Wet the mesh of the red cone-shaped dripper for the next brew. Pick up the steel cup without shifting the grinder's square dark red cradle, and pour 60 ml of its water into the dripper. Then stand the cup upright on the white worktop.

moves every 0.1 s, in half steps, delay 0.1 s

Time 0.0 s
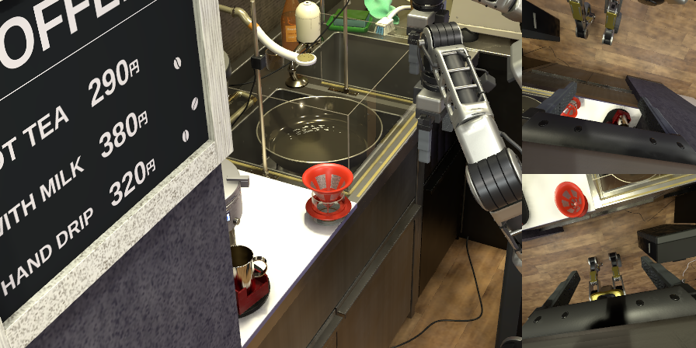C535 R576729685500600500550500586110e639708684 L569729601500600500450500414110e582705537

hold
L496504499498504500500
L487510499496512501500e476512503
L475522498495528503500e462520505
L460534497489544505500
L448546496485560507500
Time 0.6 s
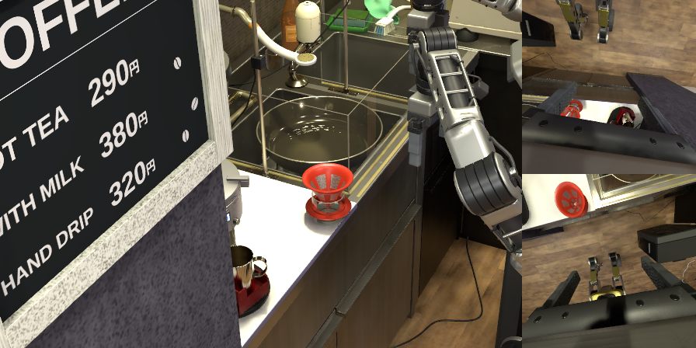C535 R576729685500600500550500586110e639708684 L565733600498600497437496422110e577707537

L437556496482574510500e464524506
L429560496480582511500e468524505
L423558497478584513500e466528502
L418558498479586517500e466534493
L414558501481586523500e468536485
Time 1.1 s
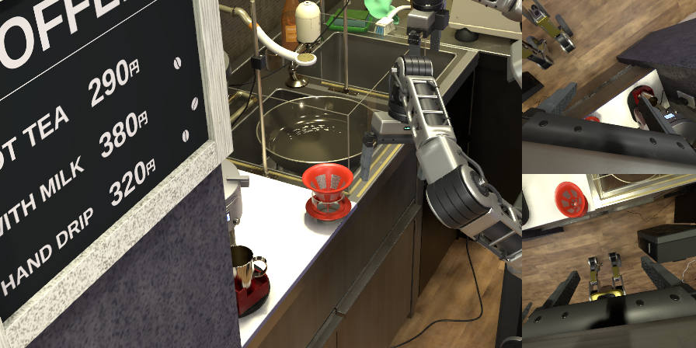C535 R576729685500600500550500586110e639708684 L543750599478596486403477494110e565716538

L411560504482584529500e472540476
L405564507483582535500e474546465
L400570511485578540500e472560457
L398574513488576548500
L399572515485572553500
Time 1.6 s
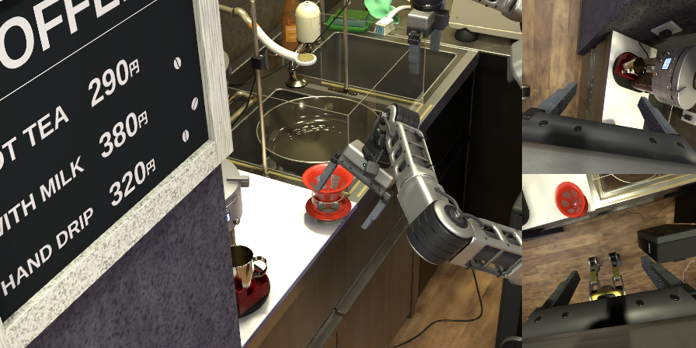C535 R576729685500600500550500586110e639708684 L520766601444583499433456559110e559727532

L401570514482566557500
L404568510475560561500
L408562502465554563500
L420556500458546559500e488564482
L434550497455536553500e487562489
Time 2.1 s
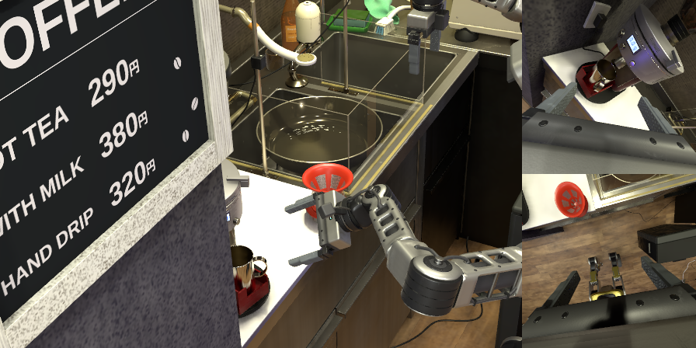C535 R576729685500600500550500586110e639708684 L494784604415547524504459591110e555746521

L449542493459528544500e492552492
L466534493464522533500e496540493
L481526496474516522500
L489518498483510514500
L494510499492506508500
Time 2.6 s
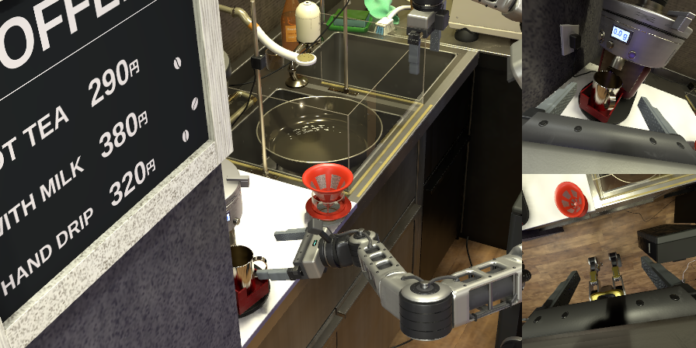C535 R576729685500600500550500586110e639708684 L483794602409527532532497595110e552758519

hold
L500502498500500500500
hold
L500500500
L494502501
L486506503500500500495
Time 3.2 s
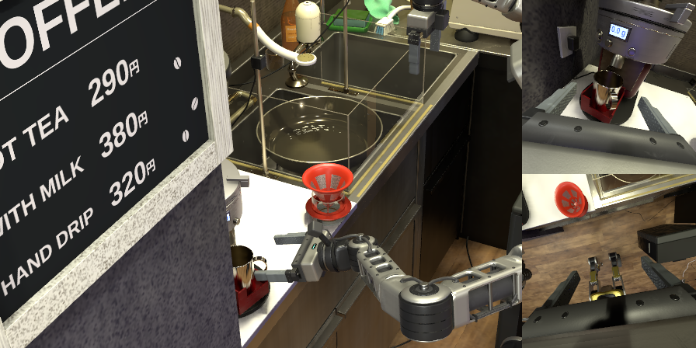C535 R576729685500600500550500586110e639708684 L483795602409526533534500594110e552759519

L475516508
L460524513500502500496
L451526517
L447524518
L453520517
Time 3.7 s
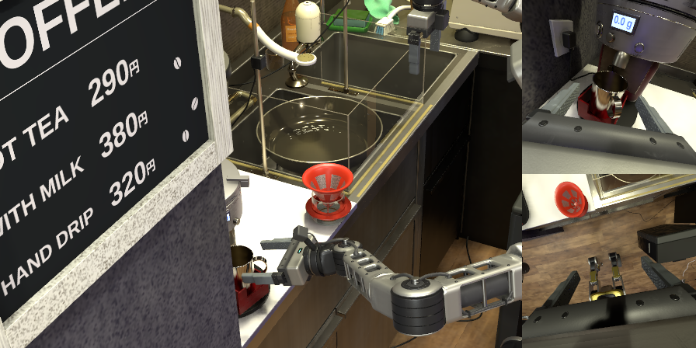C535 R576729685500600500550500586110e639708684 L473801605409526534535500594101e548760526

L460516515500500500497
L472510511
L479506509
L487504505
hold
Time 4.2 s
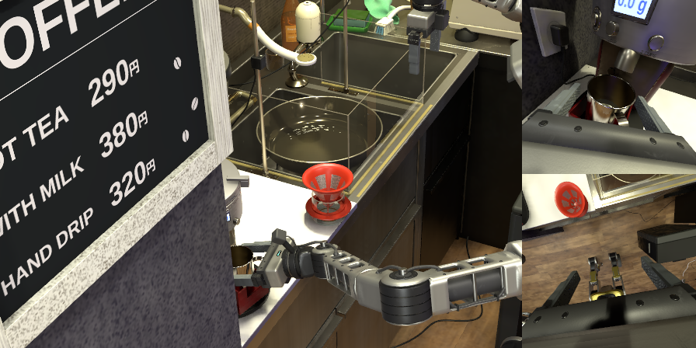C535 R576729685500600500550500586110e639708684 L464804609409526534535500594098e545762532

hold
L502500500500500500460
L500500500500500500460
L500500500500500500460
L500500500500500500460
